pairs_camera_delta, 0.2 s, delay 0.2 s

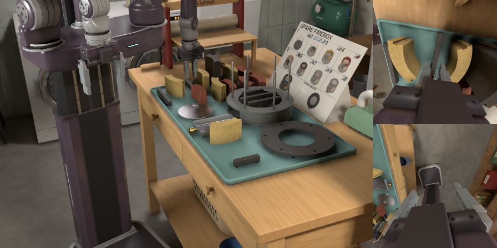R -230 -109 1337, 4 89 45, -81 29 -50, 94. L 19 -208 2010, 4 89 44, 95 -18 27, 24. Base. Camera 792, -4 -89 -45

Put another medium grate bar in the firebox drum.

R: position x=+0 y=+0 z=+0 | L: position x=+0 y=+23 z=+22 rotation rx=-0.1 ry=-0.5 rz=-0.2
